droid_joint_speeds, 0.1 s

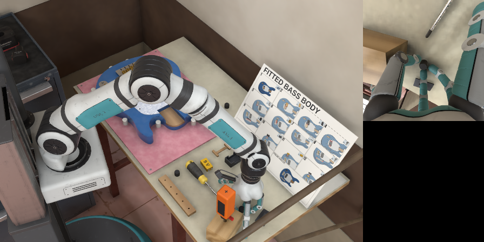R joints 24 46 93 -9 46 -13, 553 -246 9, -14 -7 -99, 99 -7 -13, 26, tips 0 -21 146, 113 -37 129, 12 17 146, -12 17 147, -113 -36 129. Torso joints 665. Base. Camera 119 -972 1354, 21 64 -74, 94 -33 -2

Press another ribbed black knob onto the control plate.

[0.00, 0.00, 0.00, 0.00, 0.00, 0.00, 0.86, 0.000, 0.032, -0.001, 0.000, 0.000, 0.000, -0.020, -0.028, -0.004, 0.021, -0.033, -0.001, 0.000, 0.000, 0.000, 0.000, 0.000, 0.000, 0.00]
